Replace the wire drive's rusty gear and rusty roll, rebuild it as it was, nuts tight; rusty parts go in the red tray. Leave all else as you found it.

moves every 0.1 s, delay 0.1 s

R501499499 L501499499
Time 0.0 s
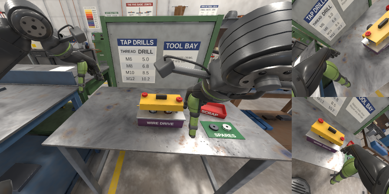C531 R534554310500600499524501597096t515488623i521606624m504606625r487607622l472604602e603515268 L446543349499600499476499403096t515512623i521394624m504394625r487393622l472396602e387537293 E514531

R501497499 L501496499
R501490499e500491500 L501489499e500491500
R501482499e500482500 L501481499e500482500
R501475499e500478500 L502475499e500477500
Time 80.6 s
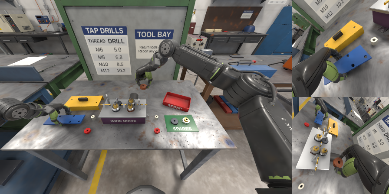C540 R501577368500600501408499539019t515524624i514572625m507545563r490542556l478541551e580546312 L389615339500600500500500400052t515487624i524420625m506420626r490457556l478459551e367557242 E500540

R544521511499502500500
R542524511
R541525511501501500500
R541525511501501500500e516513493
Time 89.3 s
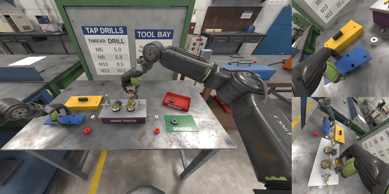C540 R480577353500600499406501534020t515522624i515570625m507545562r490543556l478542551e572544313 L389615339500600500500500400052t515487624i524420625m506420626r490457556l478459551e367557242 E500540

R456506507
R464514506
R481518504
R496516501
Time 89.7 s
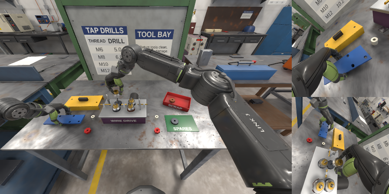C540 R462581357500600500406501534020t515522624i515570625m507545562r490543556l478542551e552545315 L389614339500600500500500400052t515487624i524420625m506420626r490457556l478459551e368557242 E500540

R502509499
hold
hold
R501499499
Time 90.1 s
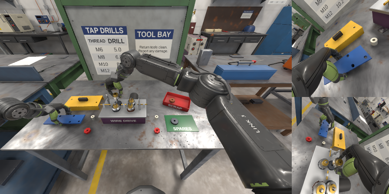C540 R461585357500600500406500534020t515522624i515570625m507545562r490543556l478542551e551548315 L389614339500600500500500400052t515487624i524420625m506420626r490457556l478459551e367557242 E500540

hold
hold
R502498499
hold
hold
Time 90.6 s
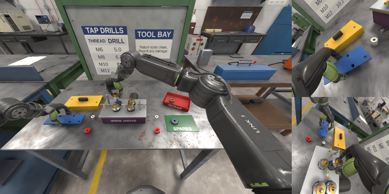C540 R461585357500600500406500534020t515522624i515570625m507545562r490543556l478542551e551548315 L389614339500600500500500400052t515487624i524420625m506420626r490457556l478459551e368557242 E500540

hold
R501500499
R501502499
R501503499
R501504499
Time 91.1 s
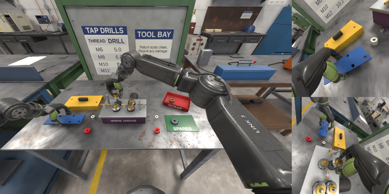C540 R461586357500600500406500534020t515522624i515570625m507545562r490543556l478542551e551548315 L389614339500600500500500400052t515487624i524420625m506420626r490457556l478459551e368557242 E500540

R502504499
R502504499
R501503499 Lt503470493
R501504499
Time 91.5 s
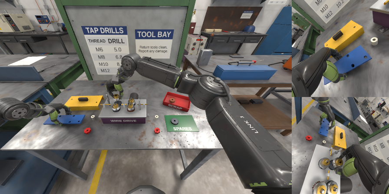C540 R461588357500600500406500534020t515523624i515571625m507545562r490543556l478542551e552550315 L389614339500600500500500400052t515487624i524420625m506420626r490457556l478459551e368557242 E500540

R501504498
R502504498e500501500
R502504499e499501500
R501504499e497501500
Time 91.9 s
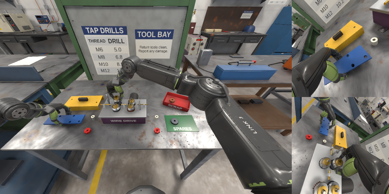C540 R461591357500600500406500534020t515523624i515571625m507545562r490543556l478542551e552551315 L389615339500600500500500400052t515487624i524420625m506420626r490457556l478459551e368557242 E500540

R501505498
R501503498
R502503499
R501504499
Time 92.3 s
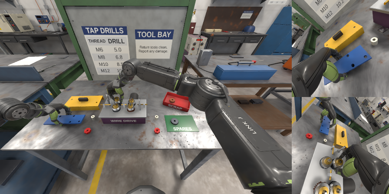C540 R461593357500600500406500535020t515523624i515571625m507545562r490543556l478542551e552552316 L389615339500600500500500400052t515487624i524420625m506420626r490457556l478459551e368557242 E500540

R501504499
R501504498
R502502498
hold
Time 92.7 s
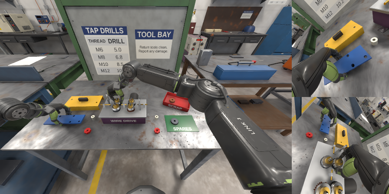C540 R461596357500600500406500534020t514523624i515571625m507545562r490543556l478542551e552553316 L389615339500600500500500400052t515487624i524420625m506420626r490457556l478459551e368557242 E500540

R501499499
hold
hold
Rt501513497i502487497
Rt500499500i500499500
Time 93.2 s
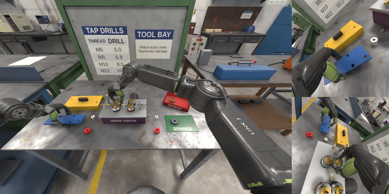C540 R461596357500600500406500534020t514523624i515571625m507545562r490543556l478542551e552553316 L389615339500600500500500400052t515487624i524420625m506420626r490457556l478459551e368557242 E500540

Rt500498500i500502500
Rt500496500i500504500
Rt500494500i500506500m500499503r500499502l500499501
Rm500499506r501497503l500500503
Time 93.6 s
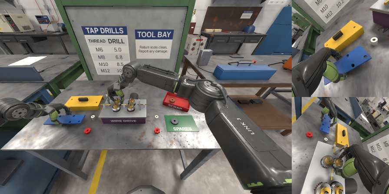C540 R461596357500600500406500534025t514520624i515574625m507545562r490543556l478542551e552553316 L389615339500600500500500400052t515487624i524420625m506420626r490457556l478459551e368557242 E500540

Rt500497500r500498506l500499503
Ri500501500m500500506r500499504l501498506
R501495498t501501500m499500506r500500503
R501486498i500499500r500500502l500500503
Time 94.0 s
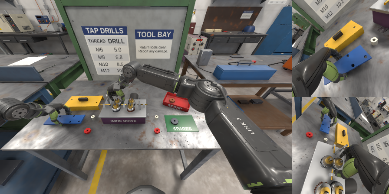C540 R461596357500600500406500534031t514515624i515578625m507544569r490540561l478540555e552553316 L389615339500600500500500400052t515487624i524420625m506420626r490457556l478459551e368557242 E500540

R502476499r500500502l500500502
R502469499m500500501r500500502
R503467497r500500502
R506468496501499500500r500500502e500481498
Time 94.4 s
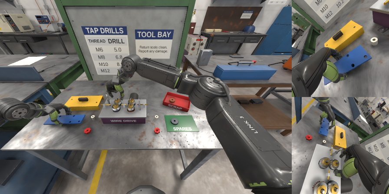C540 R462587357500600500406500534030t515516624i515578625m506544573r490540564l478539559e552549315 L389615339500600500500500400052t515487624i524420625m506420626r490457556l478459551e368557242 E500540

R517476490503498499500m500500501
R533486482505497498500
R542497477506496498500
R542507477506496498500
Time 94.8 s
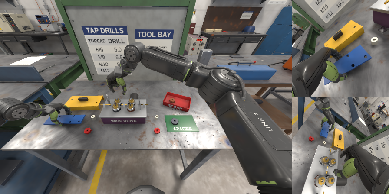C540 R469577353502600505405500532029t515516624i515578625m506544574r490540566l478539559e561543315 L389615339500600500500500400052t515487624i524420625m506420626r490457556l478459551e368557242 E500540

R531514483505497498500e533503495
R514518491
R503514497
R500507499 Lt501470493i498514499m500516496
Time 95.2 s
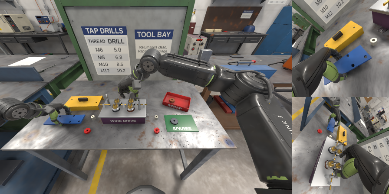C540 R481582347503599512404500528029t515516624i515578625m506544574r490540566l478539559e575544313 L388614339500600500500500400052t515487624i524420625m506420626r490457556l478459551e367557242 E500540

hold
hold
hold
R501505499
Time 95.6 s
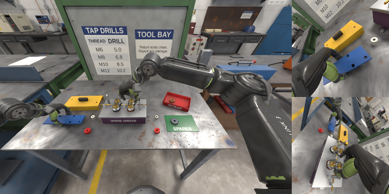C540 R481584347504599511404500528029t515516624i515578625m506544574r490540566l478539559e575545313 L389615339500600500500500400052t515487624i523420626m507420626r490457556l478459551e367557242 E500540

R501513499
R501518499
R501519499t500505500i500495500
R501518499
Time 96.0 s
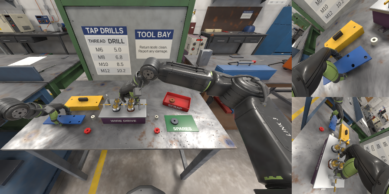C540 R481590347504599511404500528029t515516624i515578625m506544574r490540566l478539559e576548313 L389615339500600500500500400052t515487624i523420626m507420626r490457556l478459551e367557242 E500540

R501514499i500495500
R501507499t500504500i500495500
Rt500504500i500499500
hold
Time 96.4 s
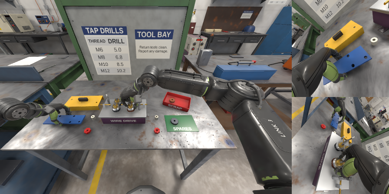C540 R481596347503599511404500528022t515521624i515573626m506544574r490540566l478539559e576552313 L389615339500600500500500400052t515487624i523420626m507420626r490457556l478459551e367557242 E500540

Ri501494499
Rt501509498i502486497m500500497r500501498l501500499
Rt501517496i502479495r500500497l501500497
R501498499t501519495i502479494m500500497
R502492498t501520495i502479495m500500497r500500497
R502484499m500500497r500500497l501500498
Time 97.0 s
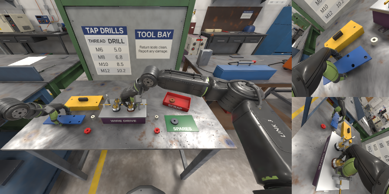C540 R481596347504599511404500528019t515523624i515571625m506544571r490540563l479539557e576552313 L389615339500600500500500400052t515487624i523420626m507420626r490457556l478459551e368557242 E500540

R501476499i503479494m500500497l501501498
R501472498t501518495m500500497r500500497l500501498e497484499
R502471498e499483498
R504472500500501500500t502519495m500500497r500501497l500500498e499486498
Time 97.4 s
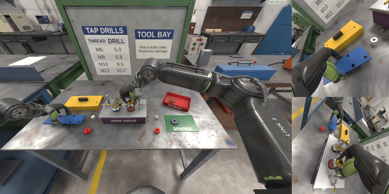C540 R481587346503599511404500528019t515523624i515571625m506544568r490540560l479540554e576547313 L389615339500600500500500400052t515487624i523420626m507420626r490457556l478459551e367557242 E500540

R514476504500504500500e508489496
R527481509500507500500i503480495m500500497l500501498e517492494
R538489513500509500500e526496491
R545496515500511501500m500501498r499501499e530499489
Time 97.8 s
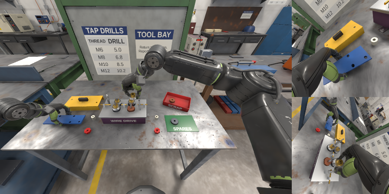C540 R488578349504599511406500533019t516523624i515570625m506544565r490541557l479540552e580542311 L389615339500600500500500400052t515487624i523420626m507420626r490457556l478459551e368557242 E500540

R546506515500511500500
R542516515500510500500
R533529511500508500500r500501499l500501499
R525539509500507500500
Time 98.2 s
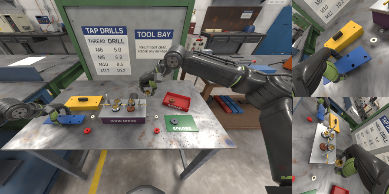C540 R506580356505599510412500548020t516523624i515570626m506545563r490542557l478541552e592544306 L389614339500600500500500400052t515487624i523420626m507420626r490457556l478459551e367557242 E500540

R520544506500505499500
R518544505500505499500e511520495
R514541504500504500500e509517495
R511536503e506516496
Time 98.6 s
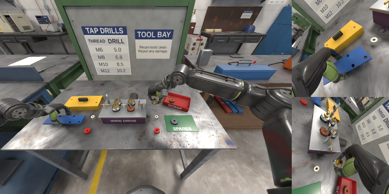C540 R516600359507599510417501556020t516523624i515570626m506545563r490542556l478542551e599554303 L388615339500600500500500400052t515487624i523420626m507420626r490457556l478459551e367557242 E500540

R507529501500501500500e503513498
R503520500501501500500
R501516499
R500513499t501515496i502485496r500501500
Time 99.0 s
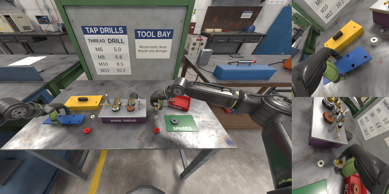C540 R519613360507599510418500558020t516523624i515570626m506545563r490542556l478542551e600559302 L388614339500600500500500400052t515487624i523420626m507420626r490457556l478459551e367557242 E500540

R501507499t500505499i500495499r500501500
R501502499t500499500i500501500r500499500
Rt500497500i500503500r500499500
Rt500495500i500505500
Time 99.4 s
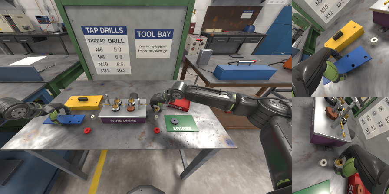C540 R519617360507599510418500558022t515521624i515571626m506545563r490543556l478542551e600561302 L388614339500600500500500400052t515487624i523420626m507420626r490457556l478459551e367557242 E500540

Rt500494500i500507500m500499505r500499504l500498503
Rt500496500i500505500m500499506l500499503
Ri500502500m500500506r500499507l501498506
Rm500500506l501499502
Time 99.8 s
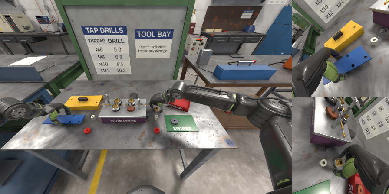C540 R518617360507599510418500558030t515516624i515578626m506544567r490541559l478541553e600561302 L388614339500600500500500400052t515487624i523420626m507420626r490457556l478459551e367557242 E500540

Rm500500505r500500504l500500502
Rm500499504r500500502l500500502
Rt500501500m500500502r500500502l500500502
Rr500500502
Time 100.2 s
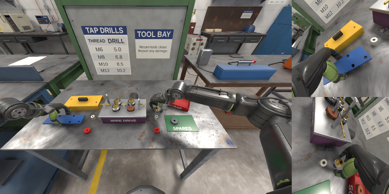C540 R518617360507599510418500558030t515515624i515578626m506543573r490541564l478540557e600561302 L388614339500600500500500400052t515487624i523420626m507420626r490457556l478459551e367557242 E500540

R501498499l500500501
R501495499 Li500514498m499516496
R501492499l500500501
R501488499
R501484499
